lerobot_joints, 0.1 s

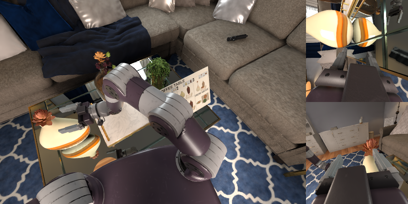R joints -36 52 21 90 -55 -77 14, 387 272 395, 1 100 -4, 100 -1 1, 94. L joints 106 88 29 51 -127 -73 -80, 151 487 91, 87 -28 -40, -38 12 -92, 60. Torso joints 578. Base. Camera 7 -18 979, 51 -16 -84, -30 -95 0
{"right_j1.pos": -36.1, "right_j2.pos": 51.7, "right_j3.pos": 20.8, "right_j4.pos": 89.8, "right_j5.pos": -55.3, "right_j6.pos": -77.2, "right_j7.pos": 13.9, "right_grip.pos": 100, "left_j1.pos": 106.1, "left_j2.pos": 88.4, "left_j3.pos": 29.0, "left_j4.pos": 50.8, "left_j5.pos": -127.1, "left_j6.pos": -73.1, "left_j7.pos": -79.9, "left_grip.pos": 64, "t1.pos": 577.9, "forward.pos": 0.0, "left.pos": 0.0, "turn_left.pos": 0.0}

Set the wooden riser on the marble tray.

{"right_j1.pos": -35.9, "right_j2.pos": 51.6, "right_j3.pos": 20.9, "right_j4.pos": 90.0, "right_j5.pos": -55.4, "right_j6.pos": -77.4, "right_j7.pos": 13.8, "right_grip.pos": 100, "left_j1.pos": 106.2, "left_j2.pos": 88.0, "left_j3.pos": 29.3, "left_j4.pos": 51.2, "left_j5.pos": -127.1, "left_j6.pos": -72.9, "left_j7.pos": -80.3, "left_grip.pos": 63, "t1.pos": 577.8, "forward.pos": 1.5, "left.pos": -5.2, "turn_left.pos": 0.5}
